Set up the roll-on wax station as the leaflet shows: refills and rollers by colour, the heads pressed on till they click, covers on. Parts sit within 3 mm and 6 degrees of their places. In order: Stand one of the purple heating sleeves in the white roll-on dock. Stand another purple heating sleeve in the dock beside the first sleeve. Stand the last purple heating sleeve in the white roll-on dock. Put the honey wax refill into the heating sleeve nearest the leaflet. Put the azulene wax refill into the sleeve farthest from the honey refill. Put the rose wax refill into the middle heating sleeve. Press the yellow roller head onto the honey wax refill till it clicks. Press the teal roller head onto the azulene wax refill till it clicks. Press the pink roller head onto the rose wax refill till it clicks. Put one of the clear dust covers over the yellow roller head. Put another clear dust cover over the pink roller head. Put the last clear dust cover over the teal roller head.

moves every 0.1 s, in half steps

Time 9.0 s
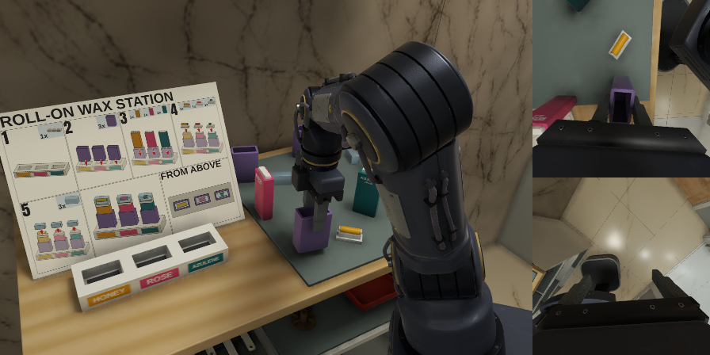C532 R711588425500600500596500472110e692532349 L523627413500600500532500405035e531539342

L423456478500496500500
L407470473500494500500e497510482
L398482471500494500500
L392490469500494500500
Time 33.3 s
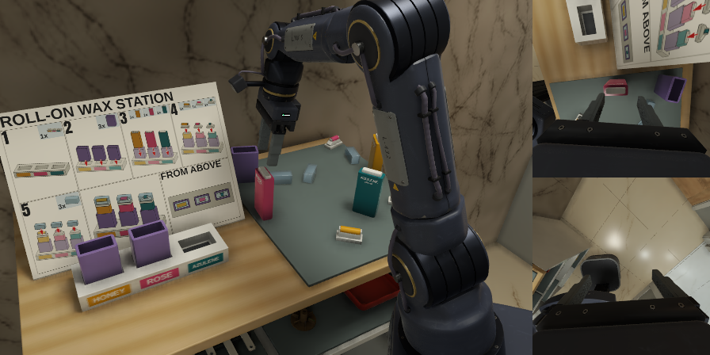C532 R711588425500600500596500472110e692532349 L502612449486599496472500596058e537532382

L459488602498512508500
L451498599498512506500
L452512589500510506500
L459532568500506506500
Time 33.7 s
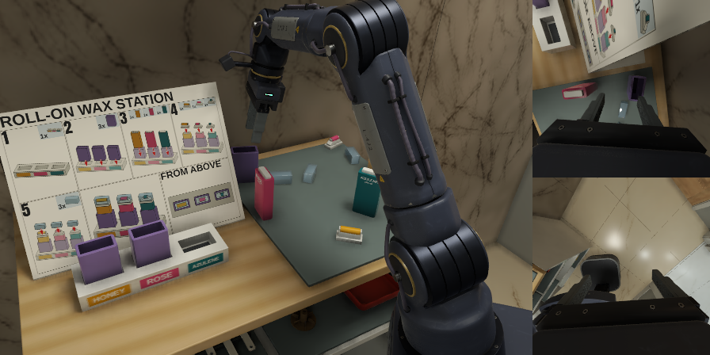C532 R711588425500600500596500472110e692532349 L494611468482598495479501598058e533539401

L470548548500504504500
L483548525
L493538510502502502500
L498524500
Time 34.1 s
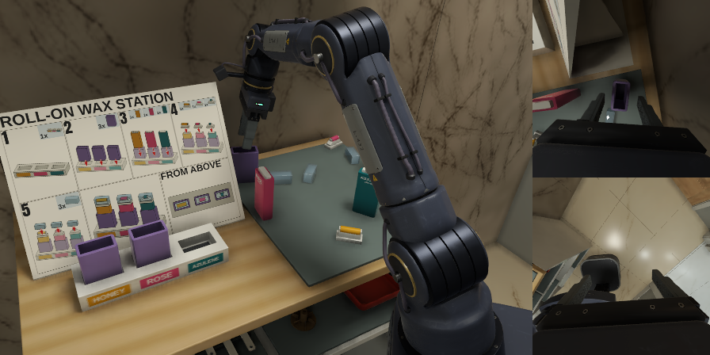C532 R711588425500600500596500472110e692532349 L489621478480598496482500598058e530544410

L500512498
hold
L502500498
hold
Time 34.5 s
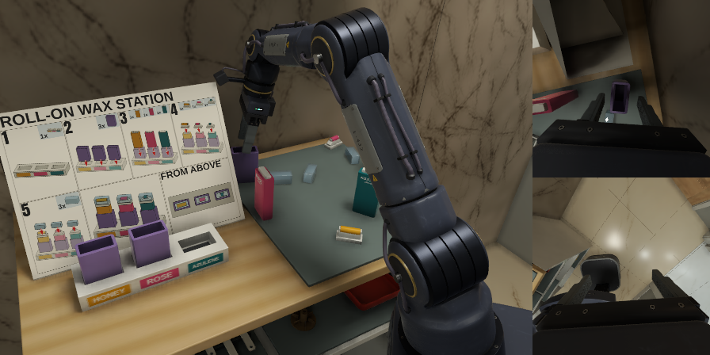C532 R711588425500600500596500472110e692532349 L489623478479598496482500598058e530545410

hold
L502512496
L504528494500502500500
L504536494
L502532496
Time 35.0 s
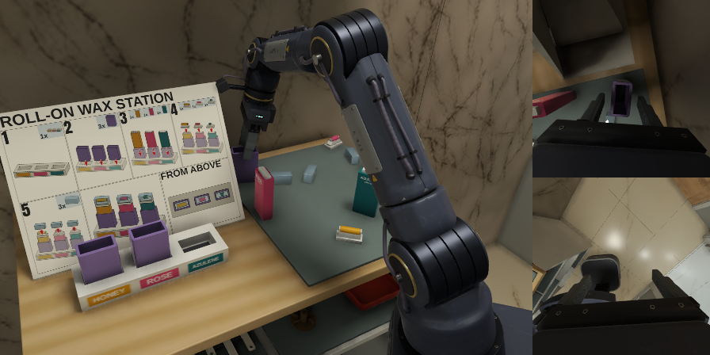C532 R711588425500600500596500472110e692532349 L489628477479598496483500599058e530545411

L502524498
L502516498
L500508498
hold
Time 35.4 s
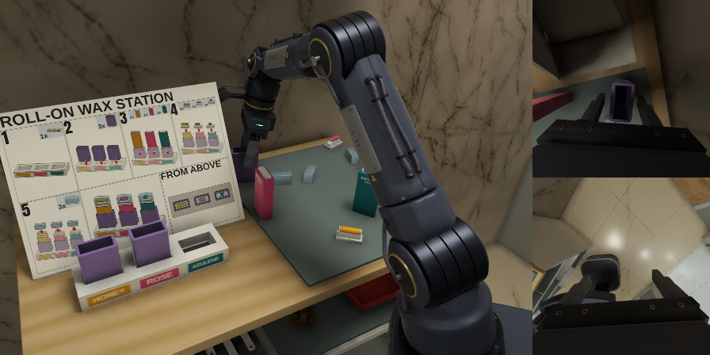C532 R711588425500600500596500472110e692532349 L489632477479598496483500599058e530546412

hold
L502496498500500500460
L502498498500500500460
L500498498500500500460
hold
L500498498502500500460
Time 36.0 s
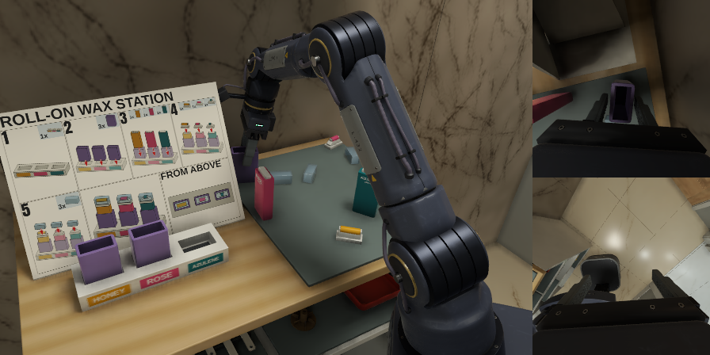C532 R711588425500600500596500472110e692532349 L489632477479598496483500599040e530546412

L502498498502500500460
hold
hold
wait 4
L500486498e494500496
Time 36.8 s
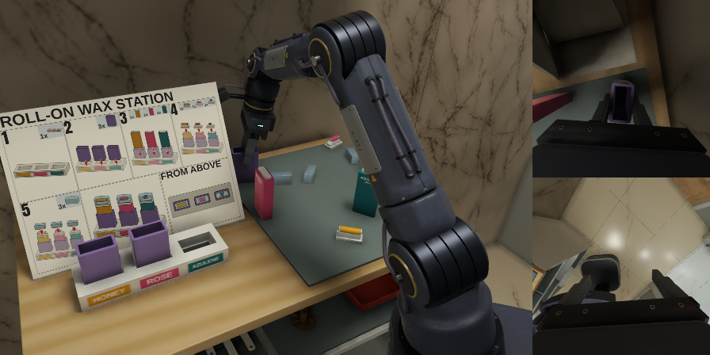C532 R711588425500600500596500472110e692532349 L489632477479598497483500599035e530546412

L500470498
L500440496
L502414498500498500500
L502394498500496500500
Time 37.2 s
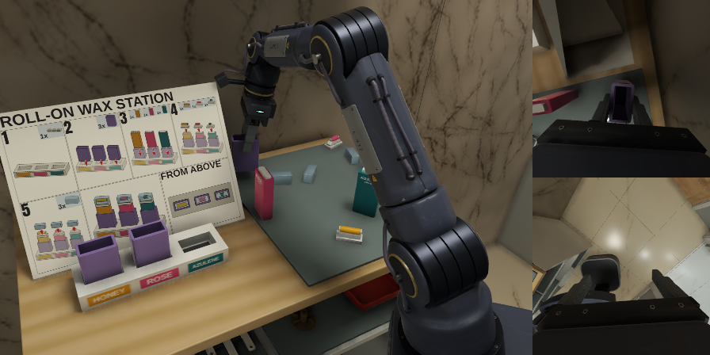C532 R711588425500600500596500472110e692532349 L489624477479598497483499598035e530544409

L500386496500492500500
L502386494500490500500
L503384490500490500500
L510396469498492500500
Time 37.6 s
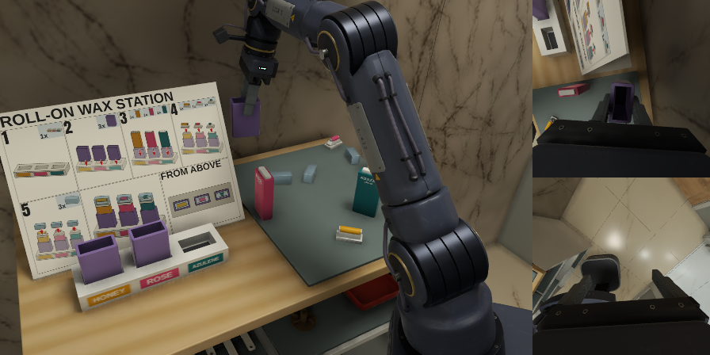C532 R711588425500600500596500472110e692532349 L490598476480598496476499597035e532541407

L519410445498490500500
L528450418500490500500
L531490400500490500500
L529518392500490500500
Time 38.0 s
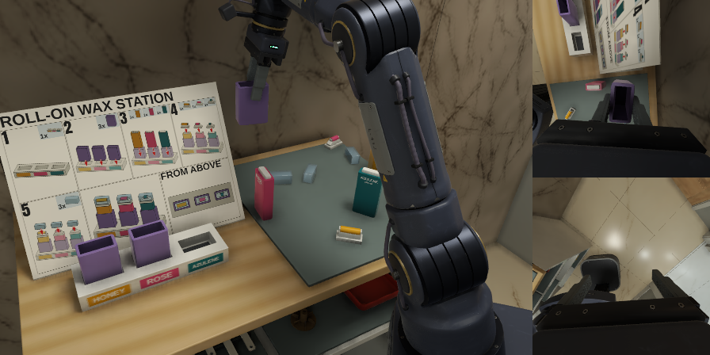C532 R711588425500600500596500472110e692532349 L495587461480598494470500595035e536534392

L521530391500490500500
L503536392500490500500
L484536391500490498500
L467536396500490498500
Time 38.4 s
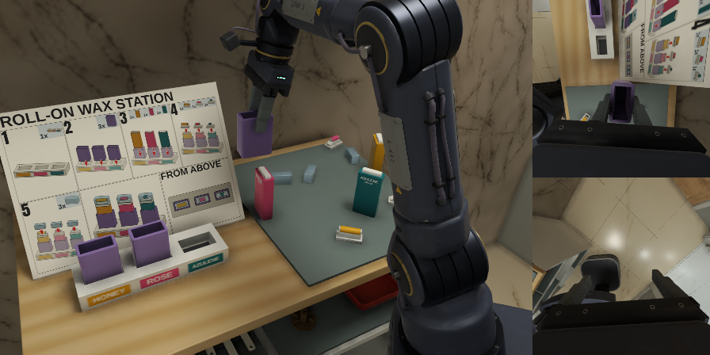C532 R711588425500600500596500472110e692532349 L495594439480598493463499593035e539530372

L451536404500490500500
L436536413498490500500
L426534422498490500500
L424544430500490500500
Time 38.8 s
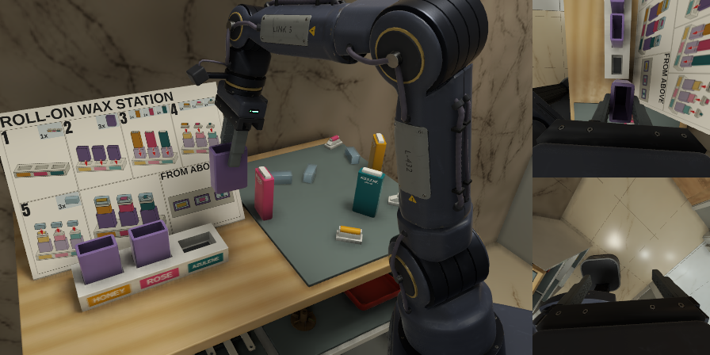C532 R711588425500600500596500472110e692532349 L485601422481598491457500590035e542529367

L429556437500492500500
L448564455500494500500
L467568472500496502500
L483558485
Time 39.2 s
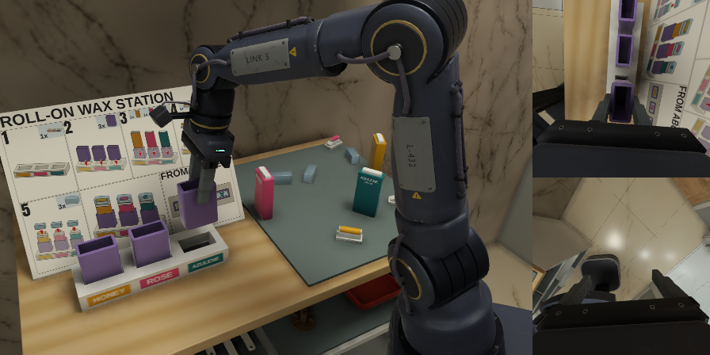C532 R711588425500600500596500472110e692532349 L471616411482598490452500588035e540530373

L494540494
L500520498
L502506500
hold
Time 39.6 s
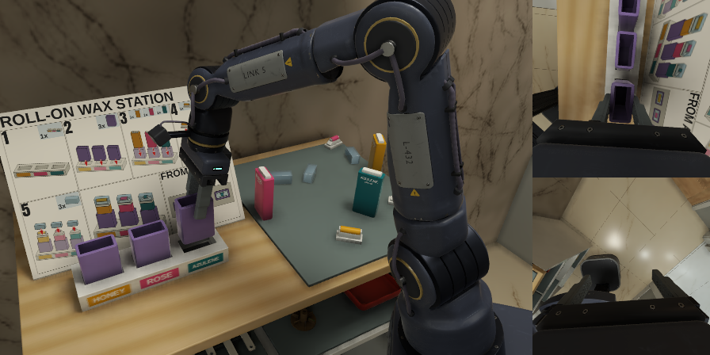C532 R711588425500600500596500472110e692532349 L470621410482598490452500588035e539530376

hold
L500498498
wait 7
L502508498
L502518498
L502524498
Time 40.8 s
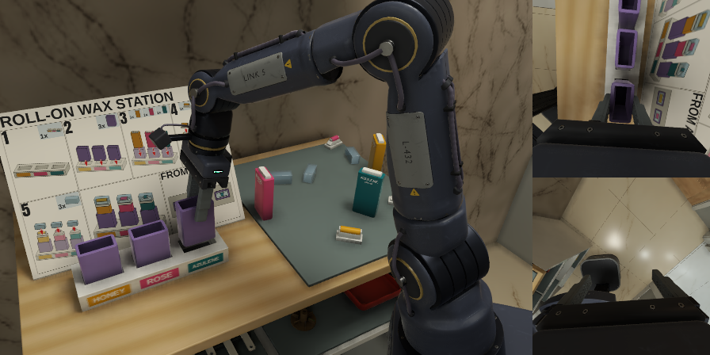C532 R711588425500600500596500472110e692532349 L470623410482598490452500588035e539531377

L500524498
L500524498
L500524498
L500520498
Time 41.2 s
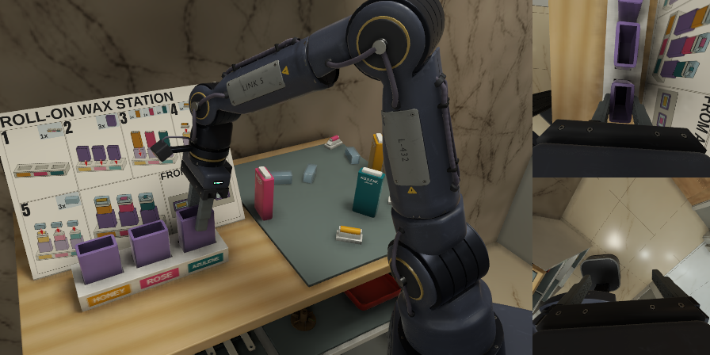C532 R711588425500600500596500472110e692532349 L470629410482598490452500588035e537531380

L502516498
L502508498
hold
hold
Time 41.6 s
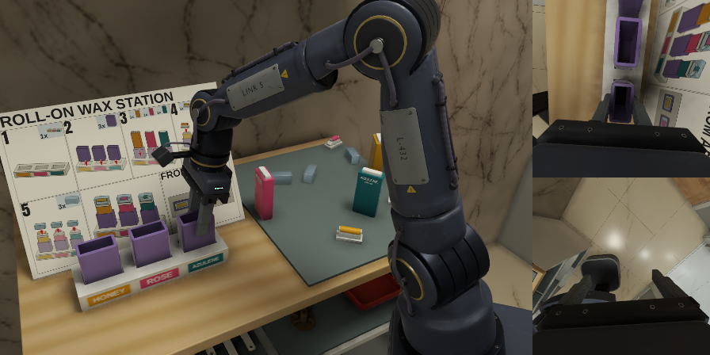C532 R711588425500600500596500472110e692532349 L470631410481598490452500588035e537532381

L500502498500500498520
hold
hold
hold
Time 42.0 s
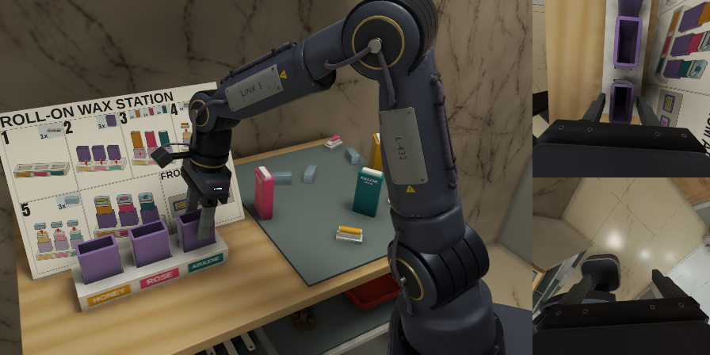C532 R711588425500600500596500472110e692532349 L470631410482598490452500588055e536532381

hold
hold
L504486500
L506466502
L519446513502502500500
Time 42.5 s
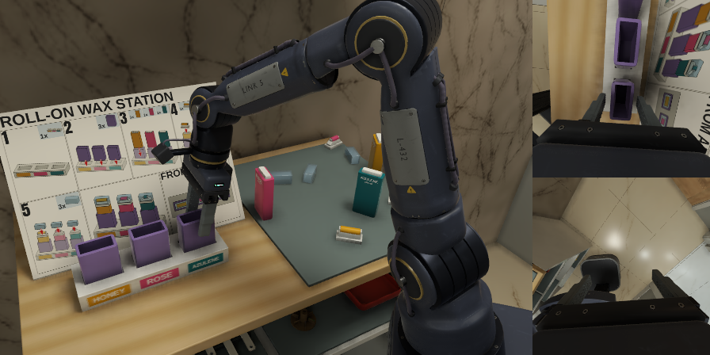C532 R711588425500600500596500472110e692532349 L470628411482598490452500588055e537531379

L540434530500508500500
L556438543500518500508
L560458547502528498500
L560476545502534496500
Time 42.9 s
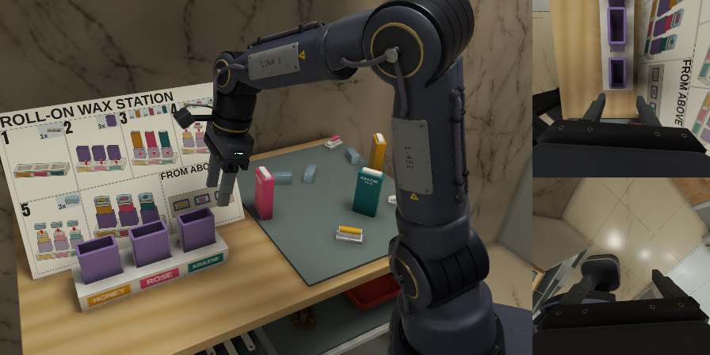C532 R711588425500600500596500472110e692532349 L479617417481598492460500592055e541530370

L556486543502538496500
L556490543500540496500
L554494543500538496500
L554494543502538496500
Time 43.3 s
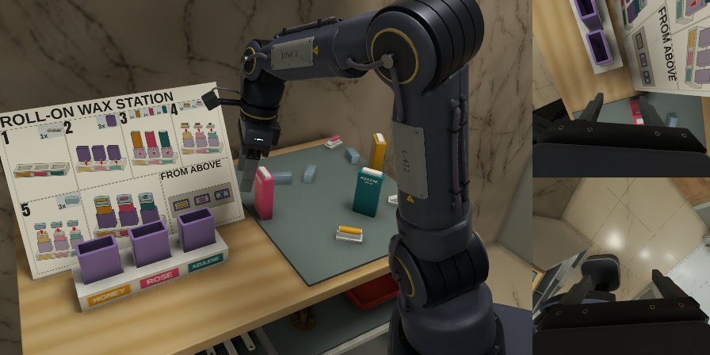C532 R711588425500600500596500472110e692532349 L493614428483598498490500599063e541530366

L556494541502538494500
L556492541500538494500
L556492543500538496500
L556492543500540496500
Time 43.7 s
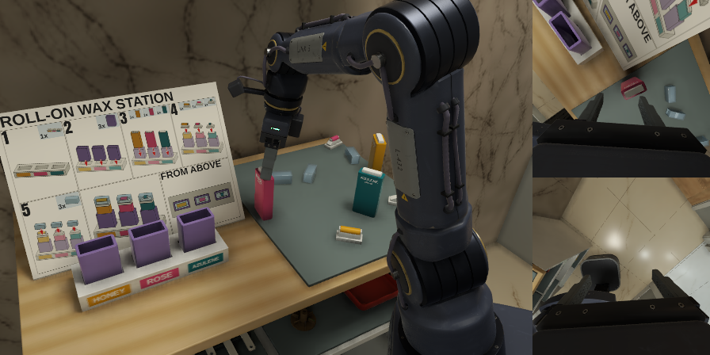C532 R711588425500600500596500472110e692532349 L503613436486599502514500599063e540530367

L556494541500540496500
L556494541500538496500
L556492541498538496500
L556492541498538496500
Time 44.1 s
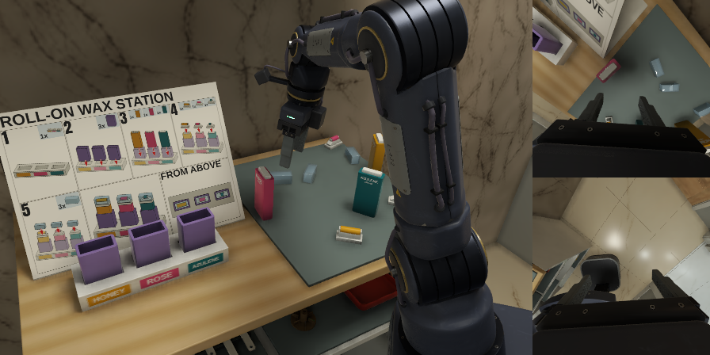C532 R711588425500600500596500472110e692532349 L516612446490599505545500589063e538530370

L556492541498538496500
L556492541500540496500
L556492539498540496500
L556492539498538496500
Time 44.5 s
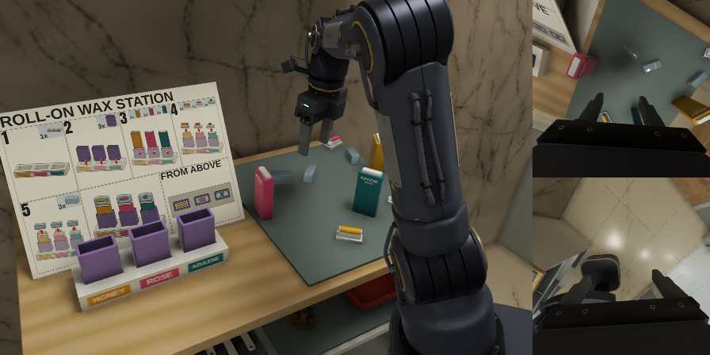C532 R711588425500600500596500472110e692532349 L527611454493600506566500575063e538531376

L556494541498538496500
L554494539498538498500
L556492539498538498500
L556492539498538498500
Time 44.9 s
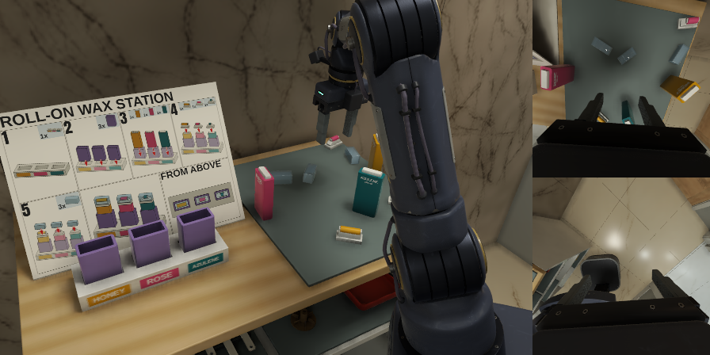C532 R711588425500600500596500472110e692532349 L539609463496600505584500554063e538532385

L554492539496538498500
L554492539496538498500
L554492539498538498500
L558492541498540498500
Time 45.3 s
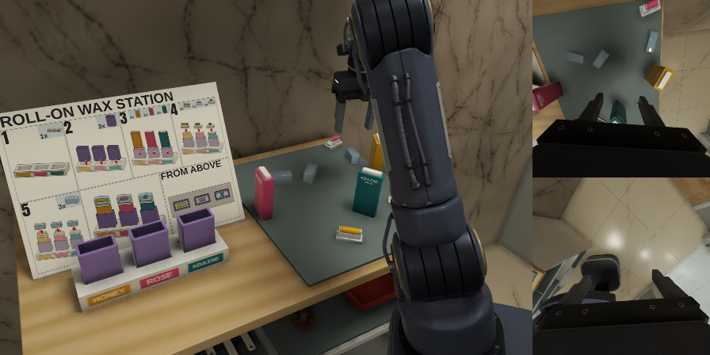C532 R711588425500600500596500472110e692532349 L552608473499600503597500525063e540534395

L558494541496538498500
L560496543496534500500e513520559
L560500545498526500500
L550504538500516500500
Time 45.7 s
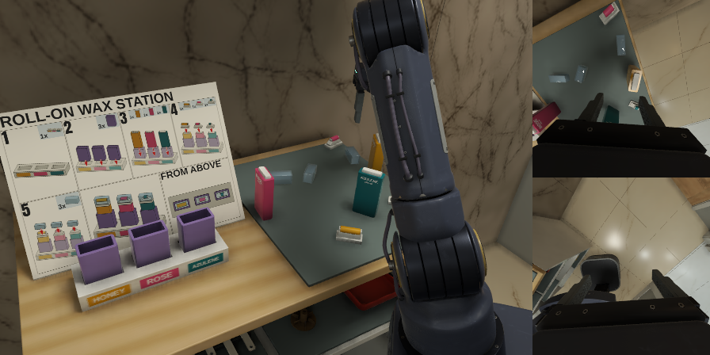C532 R711588425500600500596500472110e692532349 L565607482500600500600500501063e543537407

L537506528
L523508515
L512508507
L504506502
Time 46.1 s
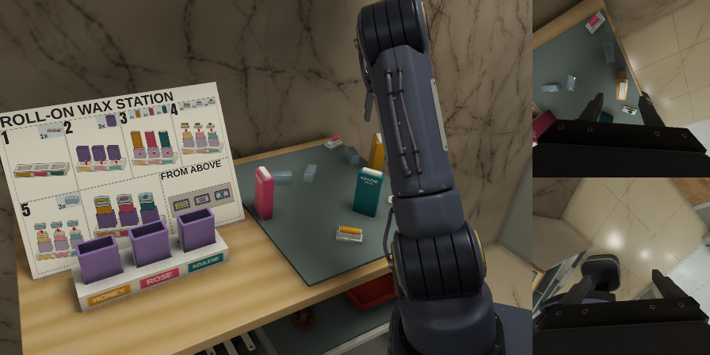C532 R711588425500600500596500472110e692532349 L571609486500600500600500497063e546540413

hold
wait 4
L498498498
hold
hold
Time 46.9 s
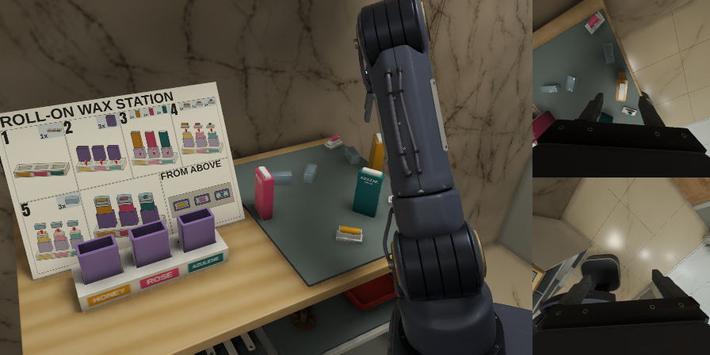C532 R711588425500600500596500472110e692532349 L571609487500600500600500498063e546540413

hold
L500514496500502500482
L500530494
L498534494
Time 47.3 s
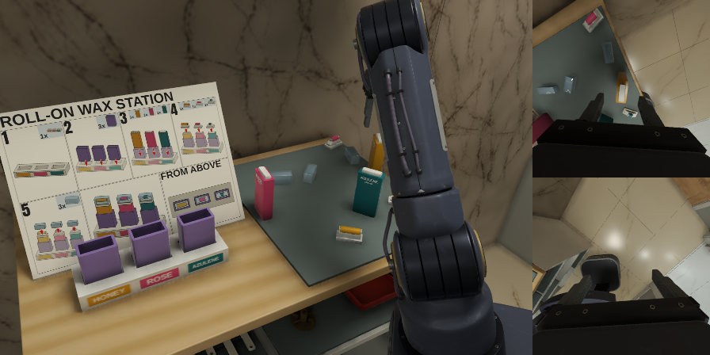C532 R711588425500600500596500472110e692532349 L571613486500600500600500497054e546540413

L500526496
L500516496
L500508498
hold
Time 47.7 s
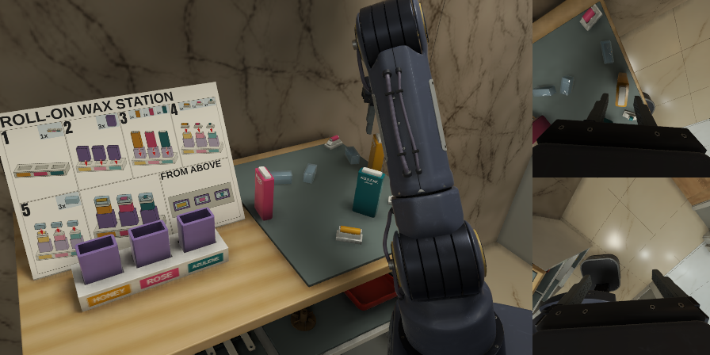C532 R711588425500600500596500472110e692532349 L571617486500600500600500497045e546540413

L500500498
hold
hold
L502514498500502498500
L502530498
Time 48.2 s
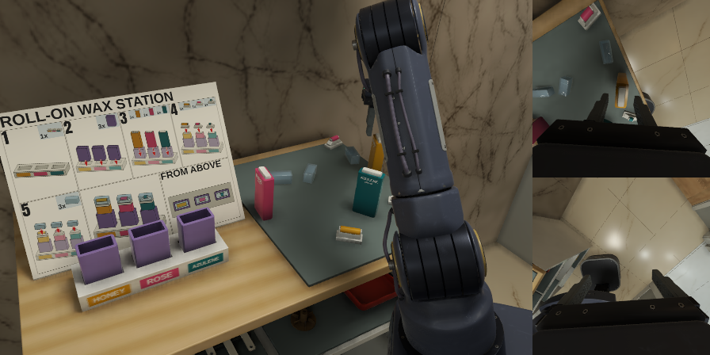C532 R711588425500600500596500472110e692532349 L571619486500600500600500496045e546540414

L500538498
L500534498
L500528496
L500518498
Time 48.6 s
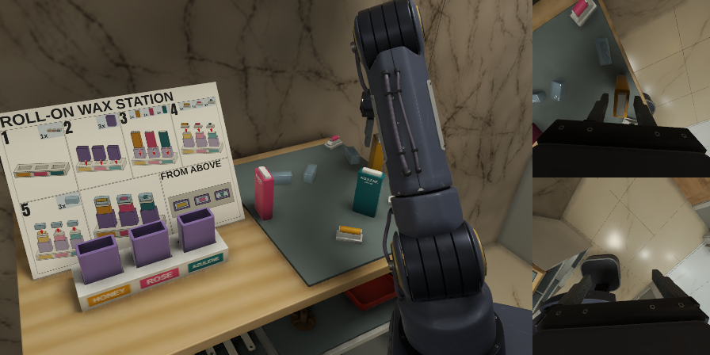C532 R711588425500600500596500472110e692532349 L571626486501600500600499496045e546542416

L500510498
hold
hold
L498496498500500500460
L500498498500500500460
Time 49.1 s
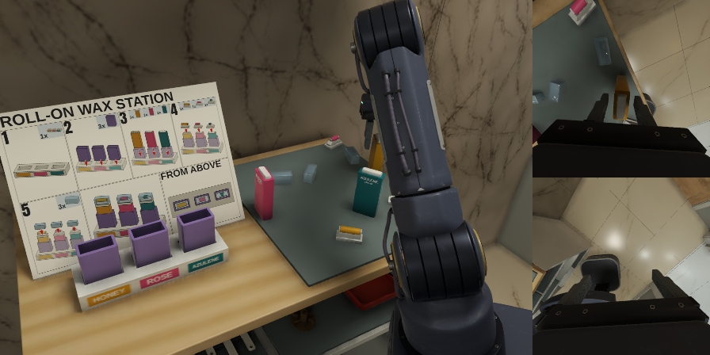C532 R711588425500600500596500472110e692532349 L571627486500600500600500496045e546542416

L500500498500500500460
L500500498
L500498498500500500460
L500498498500500500473
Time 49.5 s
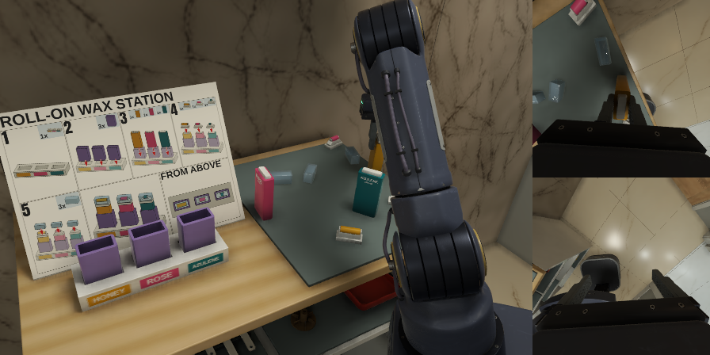C532 R711588425500600500596500472110e692532349 L571627486500600500600500496023e546542416

hold
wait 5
L500486498
L500470498
L498440498502498500500
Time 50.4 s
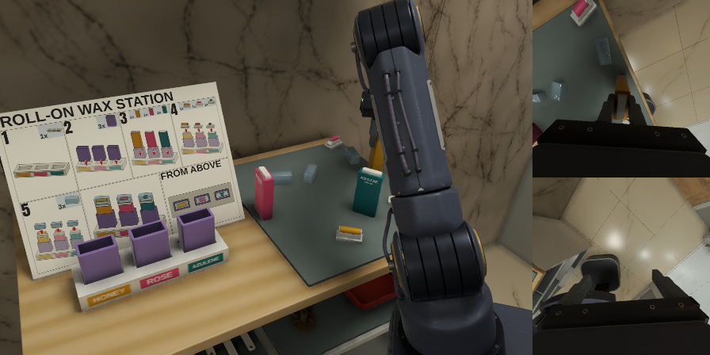C532 R711588425500600500596500472110e692532349 L571624486500600500600500496023e546541415

L496414496500494500500
L484398493500486500500
L469394488500478500500
L443408477500470500500
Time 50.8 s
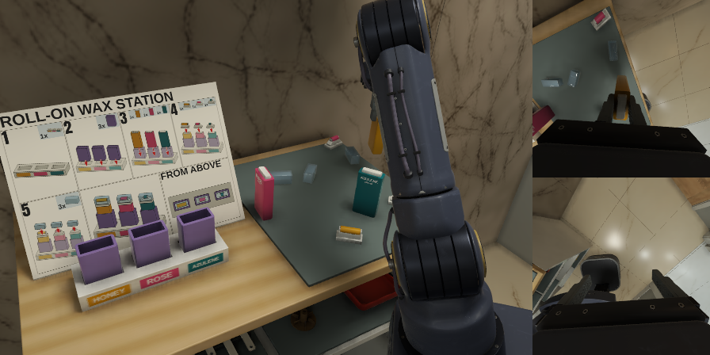C532 R711588425500600500596500472110e692532349 L569607485500600500600500503023e545538410

L422432468500464500500
L404456463500460500500
L396474459500460500500
L394486455498460500500
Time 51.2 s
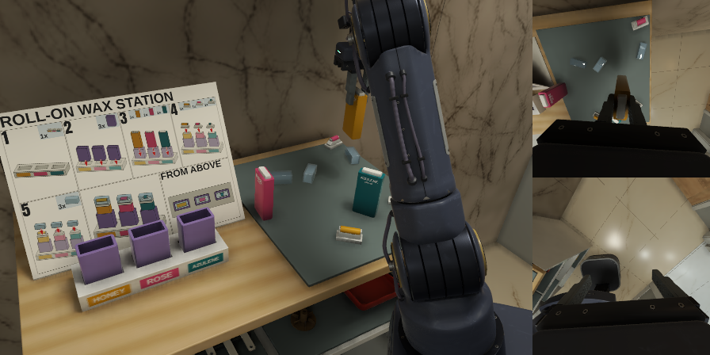C532 R711588425500600500596500472110e692532349 L552595479501600500596499529023e541535399

L396488453498462502500
L397488451500462502500
L395486447500460500500
L395486443500460500500
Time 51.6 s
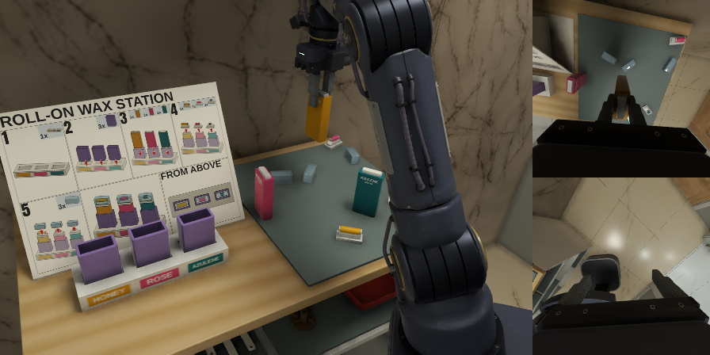C532 R711588425500600500596500472110e692532349 L527592468501600500582499558023e538533391

L399486443500460500500
L401486441500460502500
L403486439500462502500
L403486435500462500500
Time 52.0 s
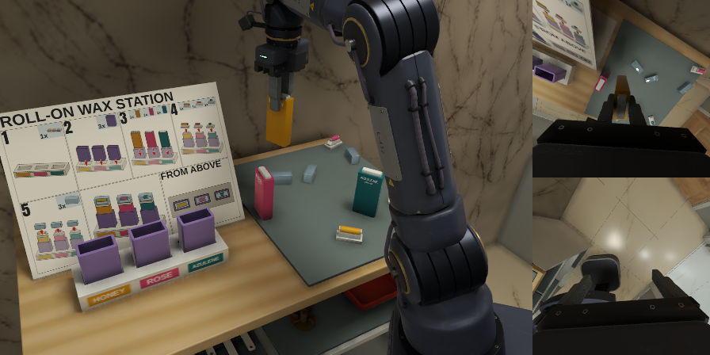C532 R711588425500600500596500472110e692532349 L508590458500600500565500576023e537532385

L405486433500460500500
L408486433500462502500
L412486430498462502500
L412486426500462500500
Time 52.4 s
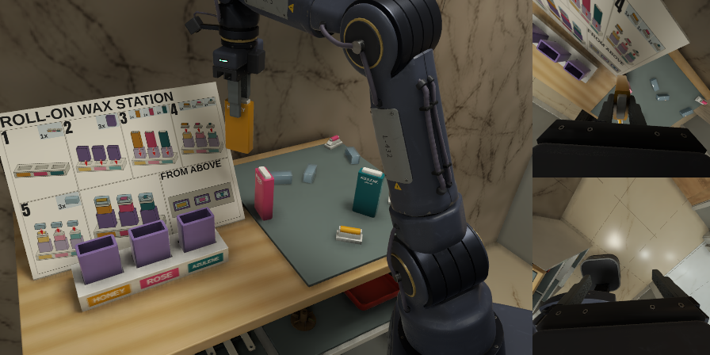C532 R711588425500600500596500472110e692532349 L486587443500600500538500593023e536532383

L412486424500460500500
L416486422500460500500
L420486420500462500500
L420486416500462502500
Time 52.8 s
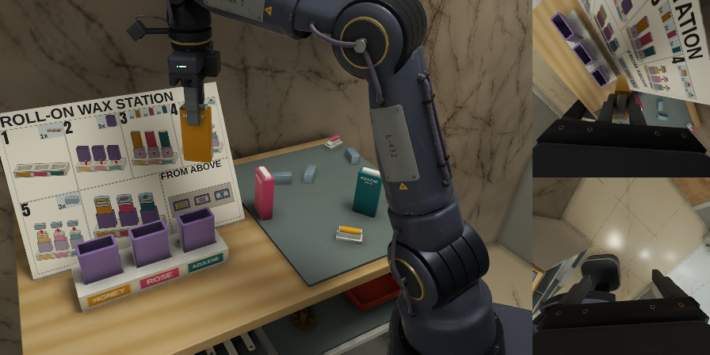C532 R711588425500600500596500472110e692532349 L468585427501600500510499600023e534534386

L422486414498460502500
L423486412498460500500
L425488410500460500500
L429490409500462502500
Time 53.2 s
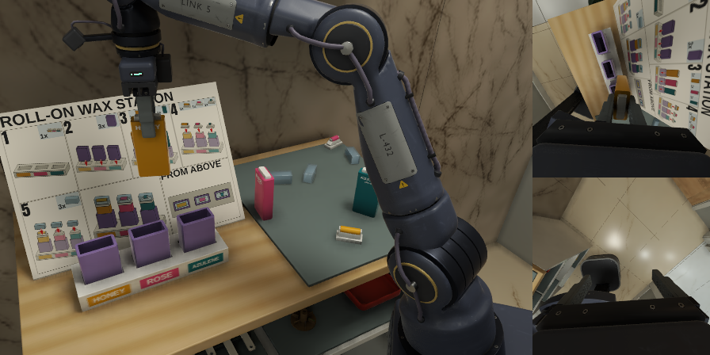C532 R711588425500600500596500472110e692532349 L453582412501600500485500599023e526539392

L429494407500462502500
L432516417500466500500
L436544427500470500500
L452566452498480502500
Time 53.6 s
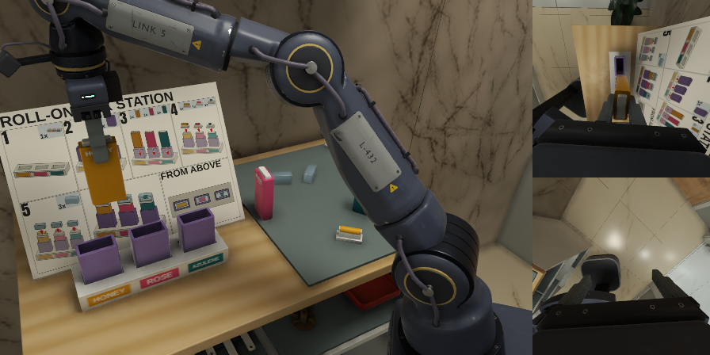C532 R711588425500600500596500472110e692532349 L437586393501600501457500590023e512549391

L467574472498488502500
L482562491500494500500
L490546497
L496524498
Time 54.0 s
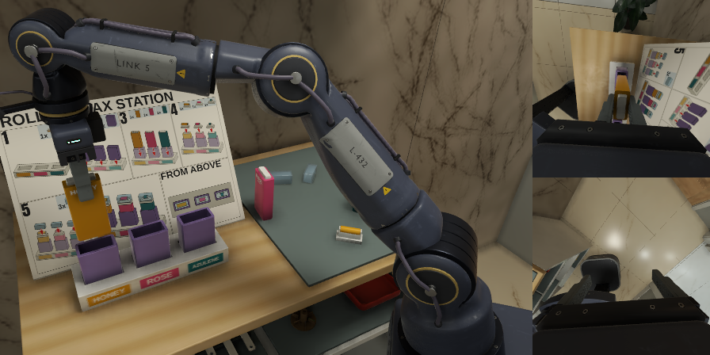C532 R711588425500600500596500472110e692532349 L431599389501600500452500587023e508552392

hold
hold
hold
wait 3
L504496500
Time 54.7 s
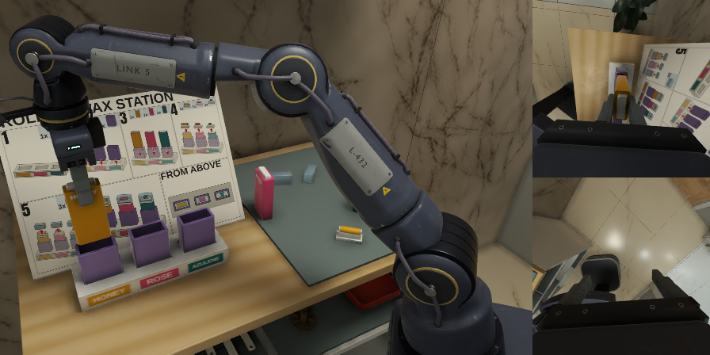C532 R711588425500600500596500472110e692532349 L431601389501600500452500588023e508552392

hold
hold
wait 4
L502508496
L502518494
